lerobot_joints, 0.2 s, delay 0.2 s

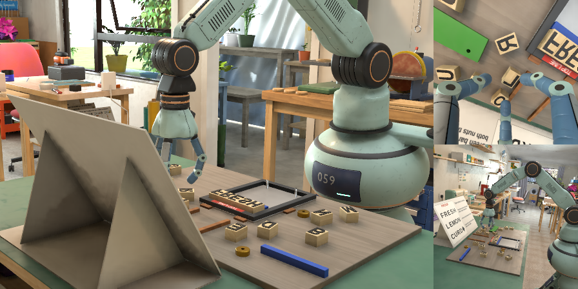R joints 9 38 86 1 48 -98, 548 -89 80, 0 0 -100, 3 100 0, 50, tips 0 -33 147, 29 17 146, -28 16 147. Torso joints 290. Base. Camera 1264 735 412, -69 -68 -23, -70 71 2
{"j1.pos": 9.0, "j2.pos": 38.5, "j3.pos": 86.5, "j4.pos": 1.3, "j5.pos": 48.3, "j6.pos": -97.8, "grip.pos": 35, "thumb_x.pos": 0.0, "thumb_y.pos": -32.8, "thumb_z.pos": 146.9, "index_x.pos": 28.7, "index_y.pos": 16.5, "index_z.pos": 146.3, "middle_x.pos": -28.5, "middle_y.pos": 16.1, "middle_z.pos": 146.6, "t1.pos": 290.4, "forward.pos": 0.0, "left.pos": 0.0, "turn_left.pos": 0.0}

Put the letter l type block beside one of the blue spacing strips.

{"j1.pos": 9.0, "j2.pos": 40.8, "j3.pos": 87.1, "j4.pos": 1.4, "j5.pos": 45.4, "j6.pos": -97.4, "grip.pos": 35, "thumb_x.pos": 0.0, "thumb_y.pos": -32.9, "thumb_z.pos": 146.9, "index_x.pos": 28.7, "index_y.pos": 16.6, "index_z.pos": 146.2, "middle_x.pos": -28.0, "middle_y.pos": 16.8, "middle_z.pos": 146.6, "t1.pos": 290.4, "forward.pos": 0.1, "left.pos": 0.0, "turn_left.pos": 0.0}
